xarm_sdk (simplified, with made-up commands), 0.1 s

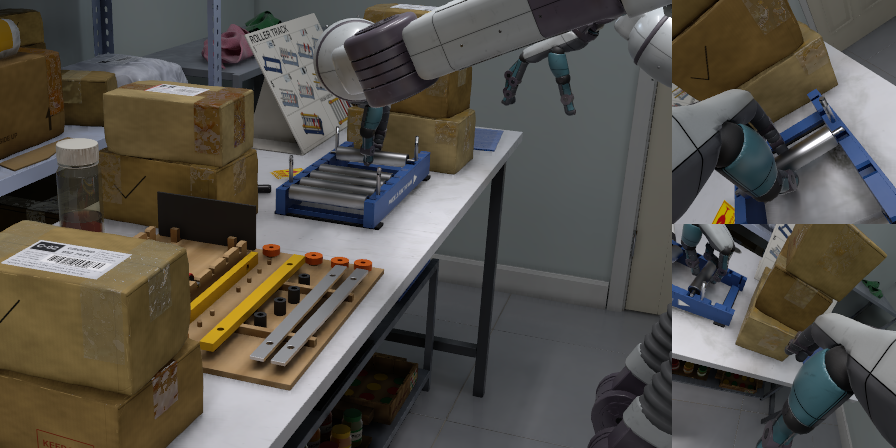R 304 -563 167, 0 0 -100, 94 -34 0, 119, tips 21 -14 152, 30 130 154, 6 130 155. L 623 -384 66, 0 0 -100, 6 100 0, 12, tips 23 -36 153, 24 -80 155, 9 -56 79. Base. Camera 146 1513 617, 26 -90 -34, -96 -29 3
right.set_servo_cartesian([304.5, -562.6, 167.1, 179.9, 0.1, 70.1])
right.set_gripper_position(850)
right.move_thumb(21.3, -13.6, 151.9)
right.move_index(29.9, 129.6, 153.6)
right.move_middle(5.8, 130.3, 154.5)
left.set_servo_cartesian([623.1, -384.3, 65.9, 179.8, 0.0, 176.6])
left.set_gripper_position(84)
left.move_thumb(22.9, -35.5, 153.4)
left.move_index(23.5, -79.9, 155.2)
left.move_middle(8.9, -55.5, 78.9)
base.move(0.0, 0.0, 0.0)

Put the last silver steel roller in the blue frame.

right.set_servo_cartesian([304.2, -562.3, 167.1, 179.9, 0.2, 70.1])
right.move_thumb(21.2, -13.5, 151.9)
right.move_index(30.0, 129.5, 153.6)
right.move_middle(5.7, 130.2, 154.5)
left.set_servo_cartesian([623.8, -383.4, 56.9, 179.9, 0.1, 176.7])
left.set_gripper_position(0)
left.move_thumb(25.1, -51.8, 149.3)
left.move_index(25.5, -64.1, 150.3)
left.move_middle(8.9, -55.6, 78.9)
base.move(-0.1, 0.0, 0.0)
